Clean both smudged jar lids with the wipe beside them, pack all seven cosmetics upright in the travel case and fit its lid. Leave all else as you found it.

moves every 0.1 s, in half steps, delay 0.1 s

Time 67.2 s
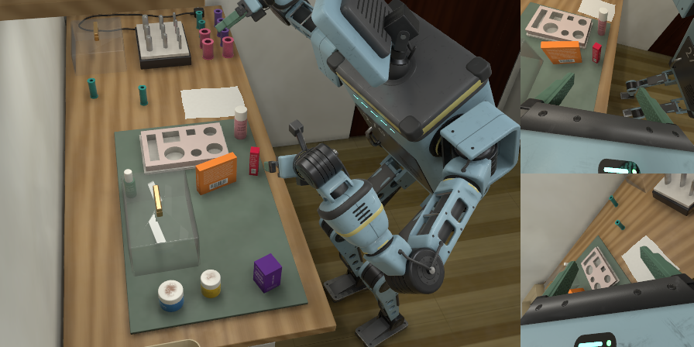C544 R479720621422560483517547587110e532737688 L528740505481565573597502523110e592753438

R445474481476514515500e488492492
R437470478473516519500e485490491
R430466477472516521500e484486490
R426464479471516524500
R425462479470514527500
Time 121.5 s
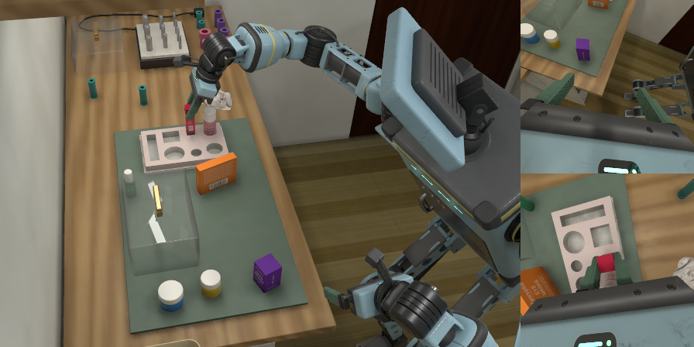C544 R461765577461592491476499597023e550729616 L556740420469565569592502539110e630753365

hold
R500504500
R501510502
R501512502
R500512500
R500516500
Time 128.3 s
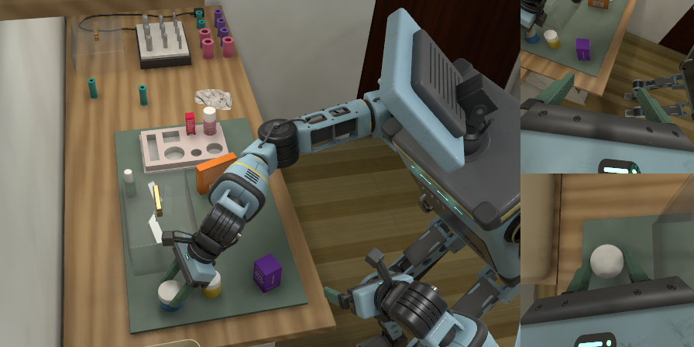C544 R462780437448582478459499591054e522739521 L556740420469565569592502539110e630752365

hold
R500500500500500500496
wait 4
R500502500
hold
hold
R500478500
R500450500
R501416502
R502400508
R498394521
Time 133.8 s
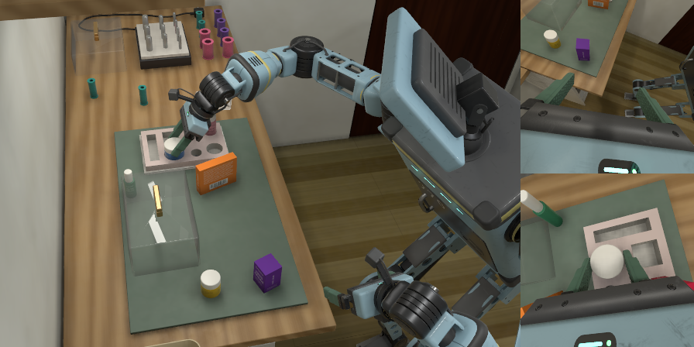C544 R451777554445583488477499597054e542734609 L556740420469565569592502539110e631752365

R500514500
hold
R500502500
hold
hold
R500502500500500500511
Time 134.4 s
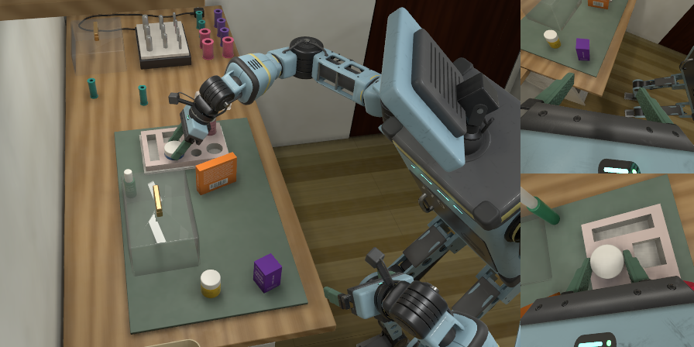C544 R451779554445583488477499597054e542735609 L556740420469565569592502539110e631752365

hold
hold
hold
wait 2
R500476500
R499450498
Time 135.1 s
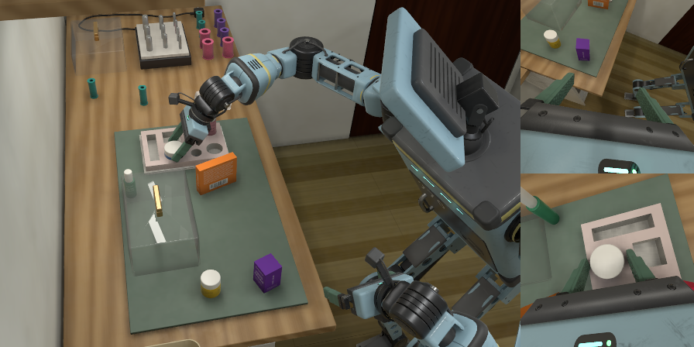C544 R451778554445583488477499597065e542735609 L556740420469565569592502539110e631752365

R503424492
R507412481e490480492
R513410461500498500500
R517418442500496500500
R524440423500494500500
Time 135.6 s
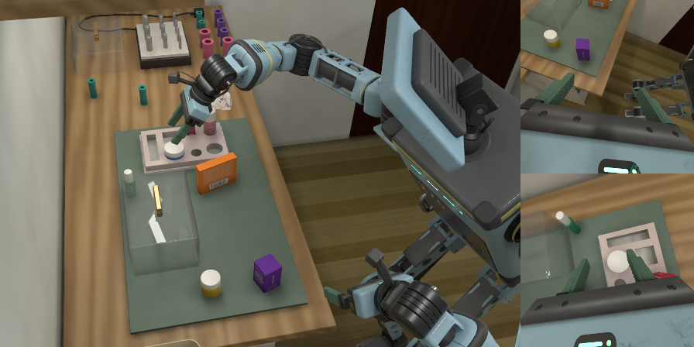C544 R454756546445582487476499597065e538731605 L556740420469565569592502539110e631752365

R527458411500494500500
R532476402500494500500
R531486400500494500500
R532492397500492500500
R532494397500492500500e466492441
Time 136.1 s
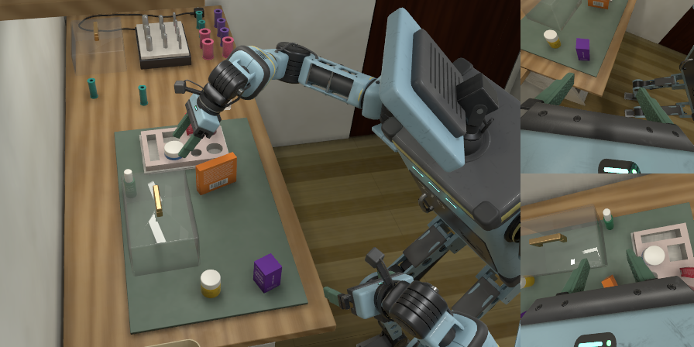C544 R461749520446582484470499595065e528730592 L556740420469565569592502539110e631752365

R532494397500494500500
R533492399500494500500
R533494399500492500500
R531494400500494500500
R532494397500494500500
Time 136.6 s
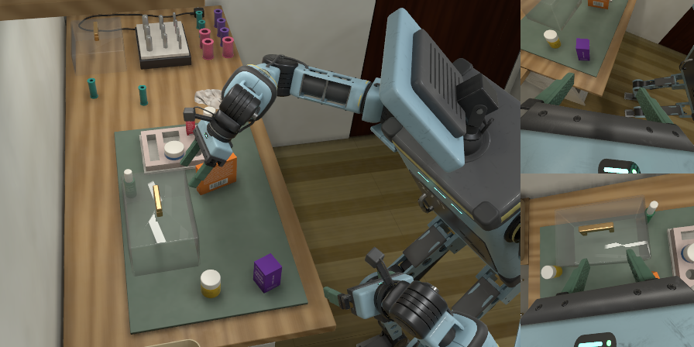C544 R469747493446582481465499594065e520729573 L556740420469565569592502539110e630752365

R532494397500492500500
R531492400500492500500e488488420
R531494400500494500500e492484416
R533498399500494500500e497488411
R533508399498494501500e501496416
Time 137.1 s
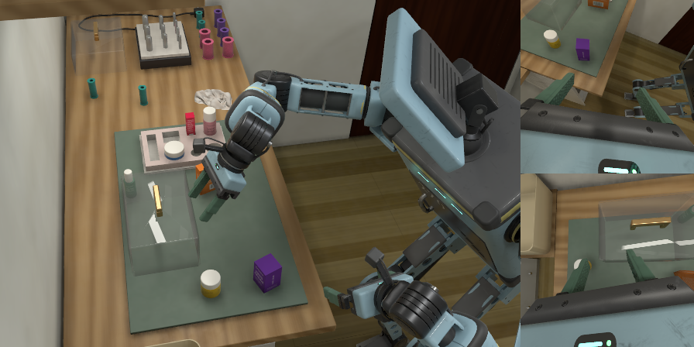C544 R477746465448582478459498591065e516726550 L556739420469565569592502539110e631752365

R529528405498494501500
R525548416500494500500
R518572439
R514588463500496500500
R506582484
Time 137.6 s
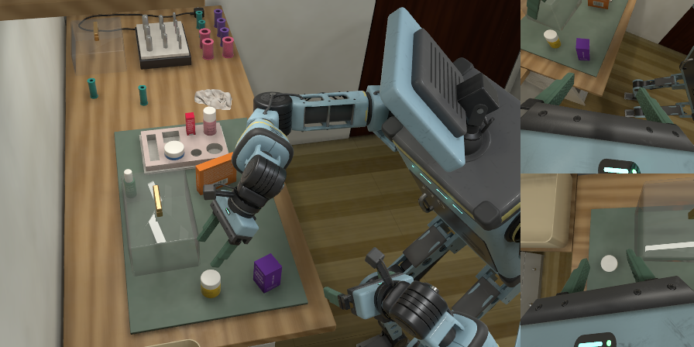C544 R483763446449582476455498589065e517732535 L556740420469565569592502539110e631752365

R502560495
R500532500
hold
R500500500
hold
R500504500
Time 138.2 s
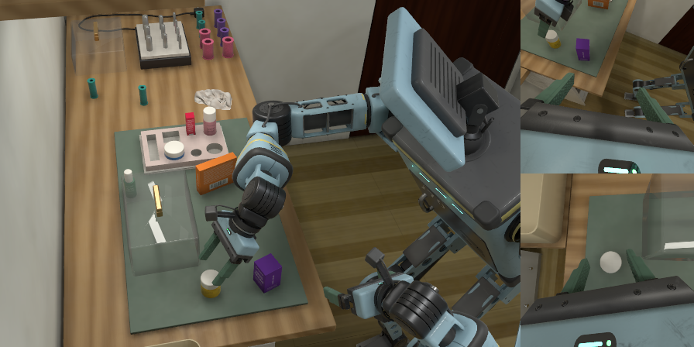C544 R483769445449582475455498589065e518736535 L556740420469565569592502539110e631752365

R498520501
R499540503
R499550503
R498546501
R500532500
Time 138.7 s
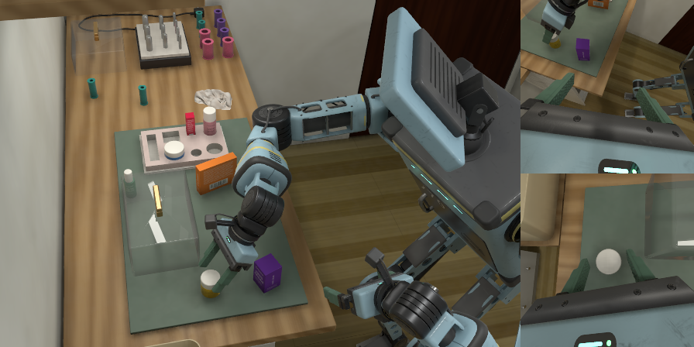C544 R483778446449582475454498589065e518741536 L556740420469565569592502539110e631752365

R500516500
hold
hold
R500500500500500500476
hold
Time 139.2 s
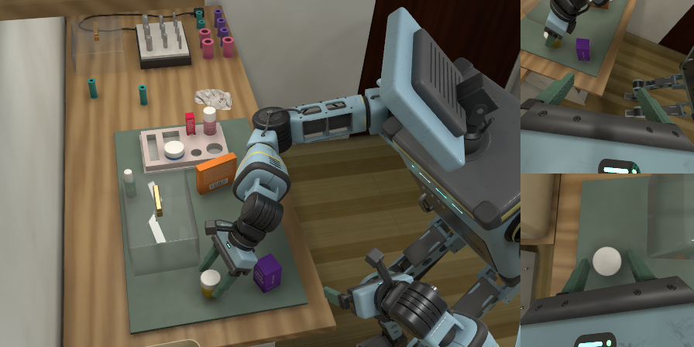C544 R483780446449582475454498589061e518742537 L556740420469565569592502539110e631752365

hold
hold
hold
hold
R500474500500500500497
R500446500
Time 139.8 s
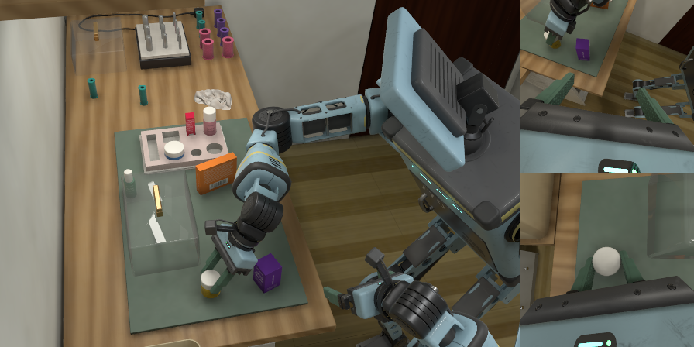C544 R483779446449582475454498589044e518742536 L556740420469565569592502539110e631752365

R501416502e496456500
R500402509500502500500e496446500
R499394522e496446511
R498398538500502500500e496448524
R496412559500504500500
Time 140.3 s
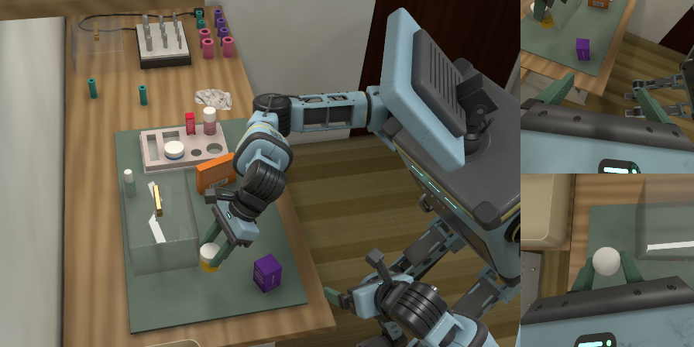C544 R483754450448582476456499590044e517729539 L556740420469565569592502539110e631752365

R495426577500506500500
R494446593500508500500
R494466602500508500500
R492484607500508500500
R493496611502508499500
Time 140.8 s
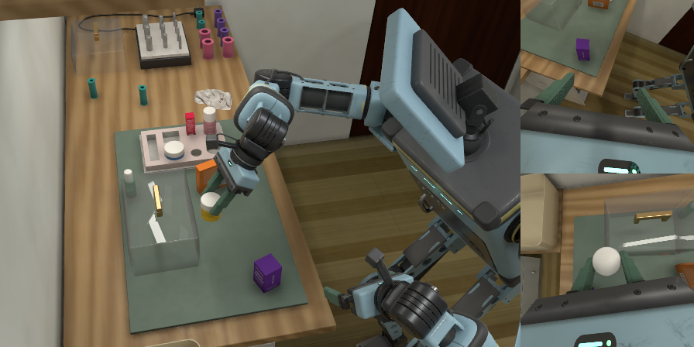C544 R482741475447582479462499592044e517724559 L556740420469565569592502539110e630753365

R493506611502508499500
R493510611500508500500
R493512609500510500500
R494514608500510500500e537502595
R494516608501508497500
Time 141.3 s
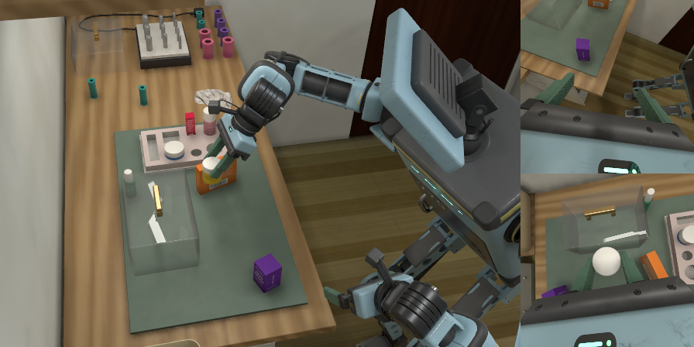C544 R481743505445582483469499595044e524727585 L556740420469565569592502539110e630752365

R493514611500508500500
R493514609500508500500
R493512609500508500500
R493514609502508499500
R494516608502510499500
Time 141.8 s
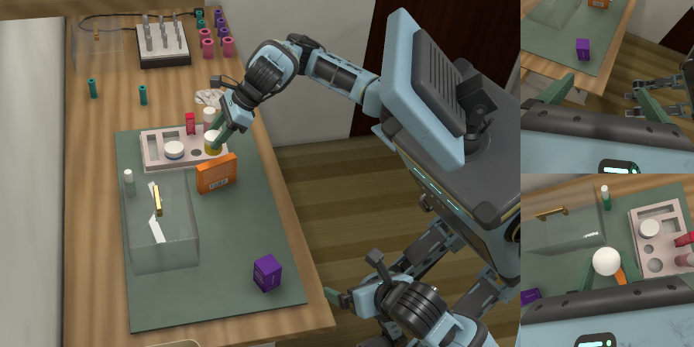C544 R480747534444582487476499597044e540729608 L556740420469565569592502539110e631752365

R495520604500508500500
R496528597499508498500
R495544579500506500500
R495556562500506500500
R497566541
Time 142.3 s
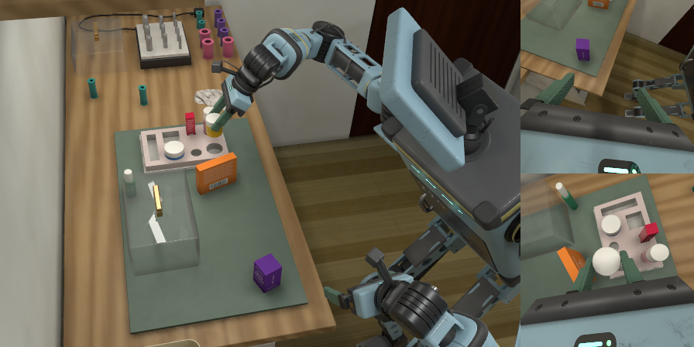C544 R479757558444582491483499598044e558727621 L556740420469565569592502539110e631752365

R497568523
R500564509
R502552504
R502530499
hold
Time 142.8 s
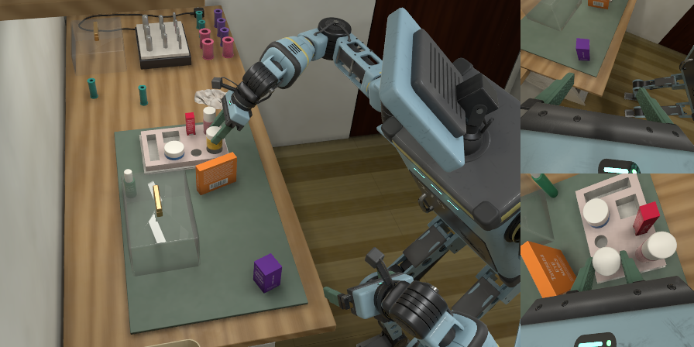C544 R479772561444583491483499599044e562727623 L556740420469565569592502539110e631752365

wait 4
R498498501
hold
hold
hold
R500504500
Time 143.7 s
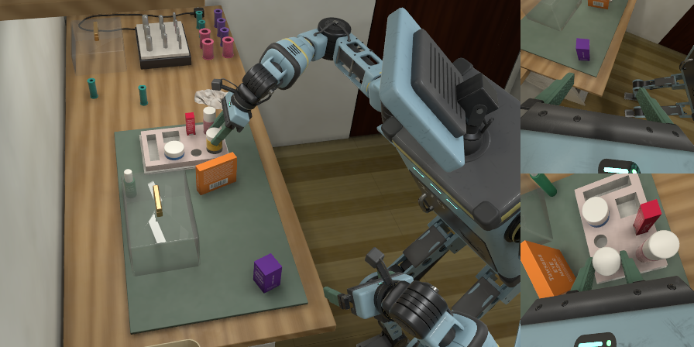C544 R478772561444583491483499599044e562727623 L556740420469565569592502539110e631752365

R500508500
R500510500
R502512499
R502514499
R500518500
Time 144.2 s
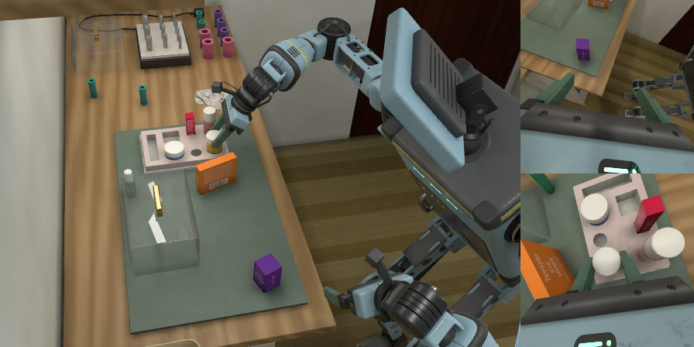C544 R479774561444582491483499599044e562727623 L556740420469565569592502539110e631752365

R500520500
R500522500
R500516500
R500510500
R500504500
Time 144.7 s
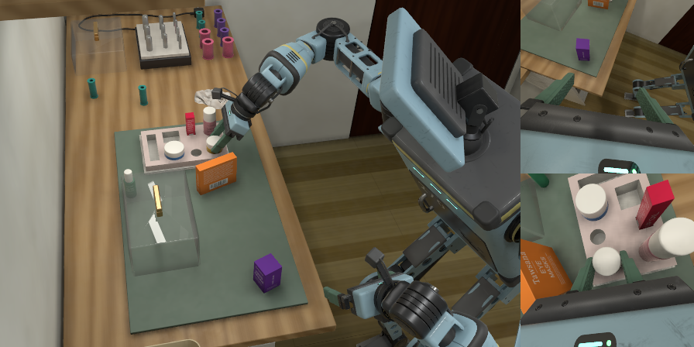C544 R478779561444582491483499599044e561727623 L556740420469565569592502539110e631752365

hold
hold
hold
R500500500500500500511
hold
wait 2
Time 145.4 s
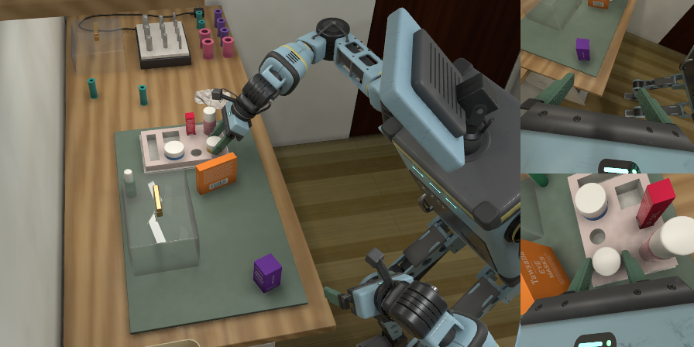C544 R478779561444582491483499599055e561727623 L556740420469565569592502539110e631752365

hold
hold
R500476500
R501448497e502504504
R504420489e495506498
R507406477500498500500
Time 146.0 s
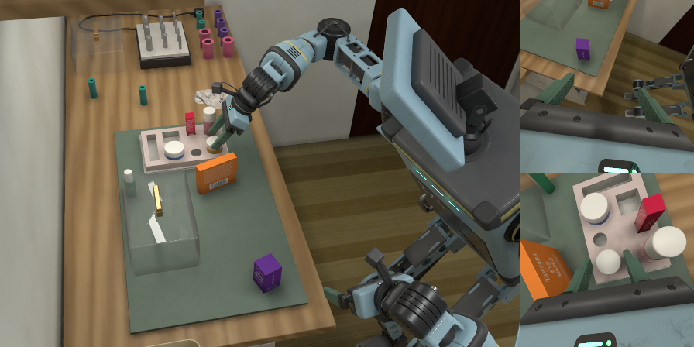C544 R479769560444582491483499599055e561728623 L556740420469565569592502539110e631752365

R516412453502494499500
R525432429502492499503
R533458408501490497500
R537482397501488497500
R536502396501488497500
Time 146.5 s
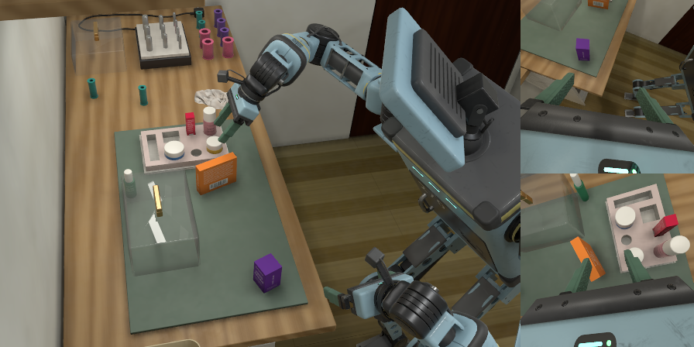C544 R485754540446583488475498597058e548729614 L556740420469565569592502539110e631752365

R538510395501488497500
R537514393501488497500e436502432
R538514395501488497503e439500424
R538512395499488498500
R538514395499488498504
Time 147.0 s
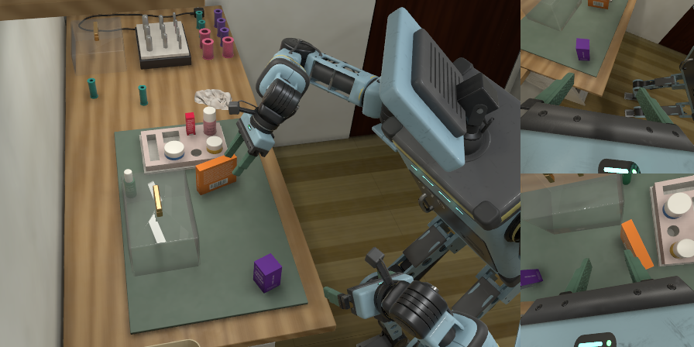C544 R495757512449584482465498594061e531731596 L556740420469565569592502539110e631752365

R538514395501488497500
R538514395501488497500
R538514395501488497500e463500400
R538512395501488497500
R538510395499488498500
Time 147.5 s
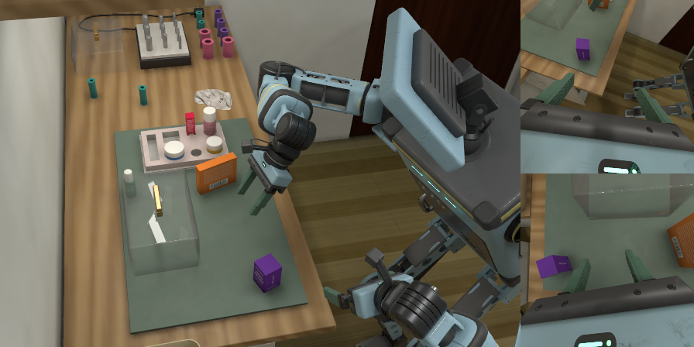C544 R504760483453586478455498589062e519732569 L556740420469565569592502539110e630752365

R538512395499488498503
R537514397501488497500
R534512401501488497500
R530510416499490498500
R525508438500492500500e505496443
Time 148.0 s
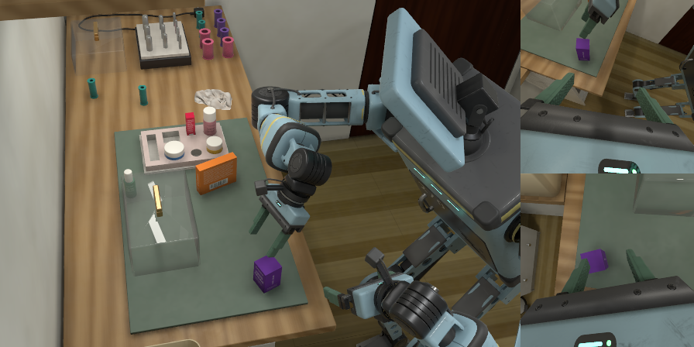C544 R513763456457587474446499584065e516734544 L556740420469565569592502539110e630752365

R514504467
hold
hold
R498500501
R500502500
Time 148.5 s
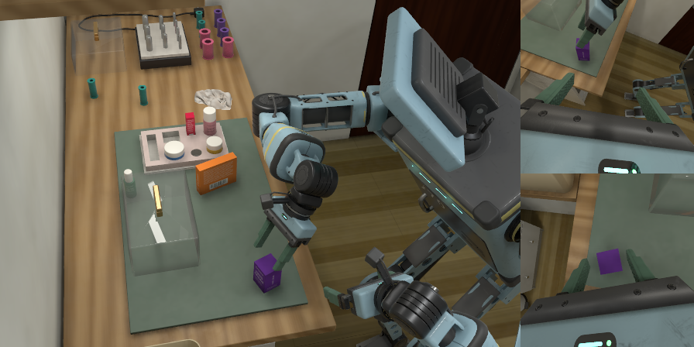C544 R515764452458587473444498583065e517733540 L556740420469565569592502539110e631752365

R500514500
R500530500
R498542501
R500546500
R500542500
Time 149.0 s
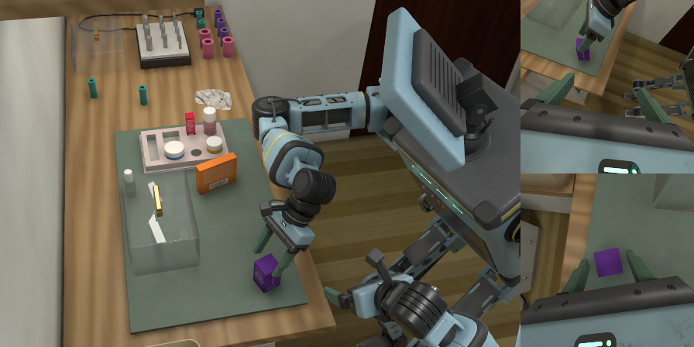C544 R515772452458587473444498583065e517738540 L556740420469565569592502539110e631752365

R500536500
R500524500
R500512500
R500504500
hold
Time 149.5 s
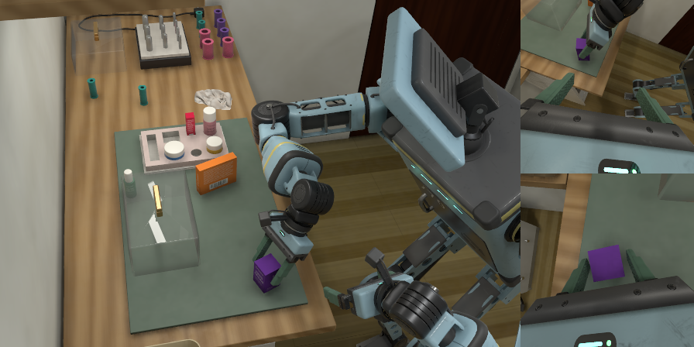C544 R515778452458586473444498583065e517741541 L556740420469565569592502539110e631752365

R500500500500500500479
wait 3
R500500500500500500497
hold
hold
R500476500
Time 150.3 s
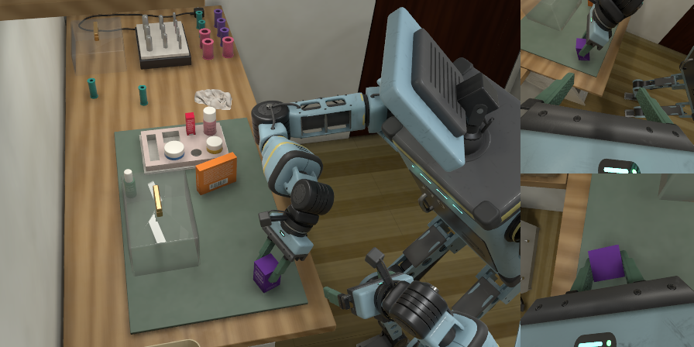C544 R515778452458586473444498583045e517741541 L556740420469565569592502539110e631752365

R498450505
R488428521500502500500
R474424545
R460438567500506500500e494464564
R450460582500508500500
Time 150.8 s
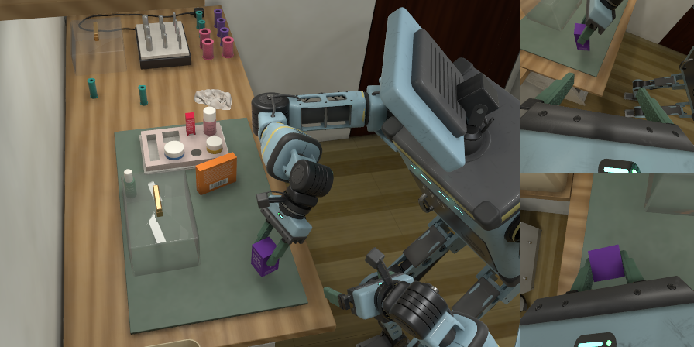C544 R511763459457587474445498584045e516733548 L556740420469565569592502539110e631752365

R446474588500508500500
R447476590500508500500
R445478591500508500500
R447478590500508500500
R445478591500508500500
